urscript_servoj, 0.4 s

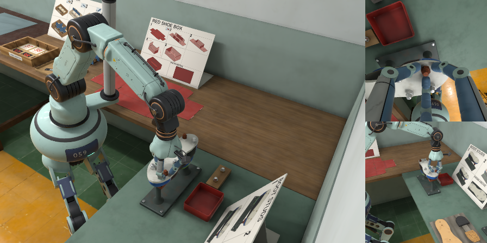R joints -13 23 80 -3 66 127, 522 113 174, 0 0 -100, -40 -92 0, 25, tips 0 -20 147, 17 10 147, -18 10 147. Torso joints 175. Camera 1125 -283 915, -64 48 -60, 57 82 5
servoj([-0.2182, 0.4039, 1.3969, -0.0498, 1.1540, 2.2150])
rq_move(211)
set_thumb([0.000, -0.020, 0.147])
set_index([0.017, 0.010, 0.147])
set_middle([-0.018, 0.010, 0.147])
set_torso([0.175])

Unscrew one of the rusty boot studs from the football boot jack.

servoj([-0.2183, 0.4040, 1.3967, -0.0498, 1.1543, 2.2675])
rq_move(224)
set_thumb([0.000, -0.014, 0.147])
set_index([0.013, 0.008, 0.147])
set_middle([-0.013, 0.007, 0.147])
